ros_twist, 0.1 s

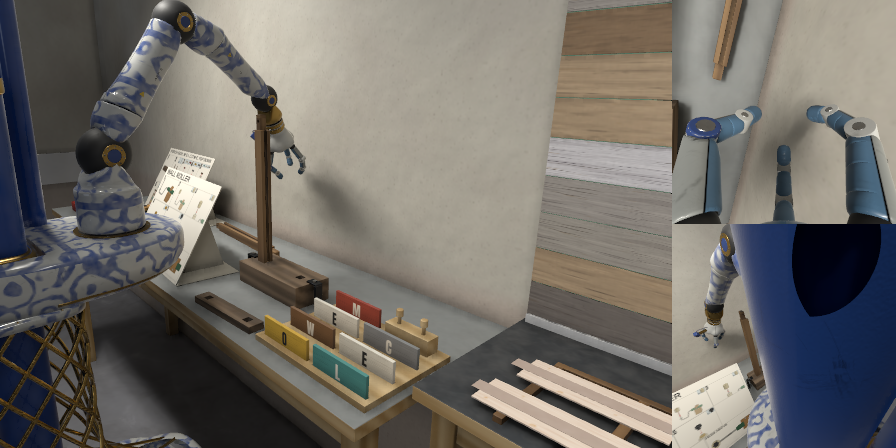R 642 83 248, 48 15 -86, 86 -25 44, 58, tips 0 -37 147, 33 19 147, -32 18 147. Base. Camera -325 -1105 497, 68 68 -27, 71 -70 2

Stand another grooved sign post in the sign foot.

twist: {linear: {x: -0.050, y: 0.216, z: -0.144}, angular: {x: -0.14, y: 0.22, z: 0.07}}
gripper: {position: 0.059}
thumb: {thumb_x: 0.000, thumb_y: 0.000, thumb_z: 0.000}
index: {index_x: 0.000, index_y: 0.000, index_z: 0.000}
middle: {middle_x: 0.000, middle_y: 0.000, middle_z: 0.000}
cmd_vel: {linear: {x: 0.000, y: 0.000}, angular: {z: 0.00}}
